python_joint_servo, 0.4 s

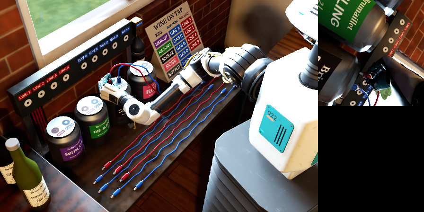R joints -30 50 86 -47 -79 40, 208 -691 237, -45 -89 -5, 89 -45 10, 8, tips 16 36 125, 23 59 127, 4 58 126, -12 49 120, -28 52 109. Torso joints 452. Base. Camera 608 303 1187, -38 -58 -72, -85 53 1
arm.servo_j([-0.528, 0.865, 1.495, -0.824, -1.381, 0.701])
arm.gripper.move(0.008)
arm.move_thumb(0.016, 0.036, 0.125)
arm.move_index(0.023, 0.059, 0.127)
arm.move_middle(0.004, 0.058, 0.126)
arm.move_ring(-0.012, 0.049, 0.120)
arm.move_little(-0.028, 0.052, 0.109)
torso.move(0.452)
base.move(0.000, 0.000, 0.000)

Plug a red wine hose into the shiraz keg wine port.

arm.servo_j([-0.506, 0.829, 1.452, -0.869, -1.343, 0.715])
arm.gripper.move(0.000)
arm.move_thumb(0.018, 0.066, 0.111)
arm.move_index(0.020, 0.039, 0.119)
arm.move_middle(0.004, 0.049, 0.122)
arm.move_ring(-0.012, 0.050, 0.120)
